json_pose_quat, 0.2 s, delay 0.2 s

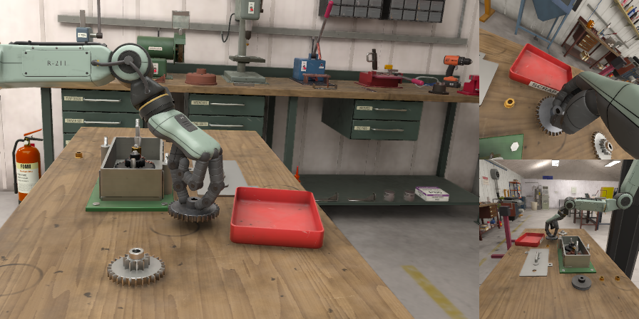R 189 -566 54, 0 1 -100, -20 -98 -1, 19, tips 20 36 148, 30 74 149, 8 74 150, -13 51 68. Base. Camera -639 -775 364, 95 15 -26, 17 -98 6
{"arm": {"position": [0.189, -0.566, 0.054], "rotation": [0.006, -0.995, 0.101, -0.001], "gripper": 0.019, "thumb": [0.020, 0.036, 0.148], "index": [0.030, 0.074, 0.149], "middle": [0.008, 0.074, 0.150], "ring": [-0.013, 0.051, 0.068]}, "base": [0.000, 0.000, 0.000]}

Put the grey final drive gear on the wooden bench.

{"arm": {"position": [0.190, -0.566, 0.033], "rotation": [0.002, -0.995, 0.102, -0.001], "gripper": 0.004, "thumb": [0.022, 0.069, 0.135], "index": [0.028, 0.058, 0.143], "middle": [0.007, 0.057, 0.142]}}
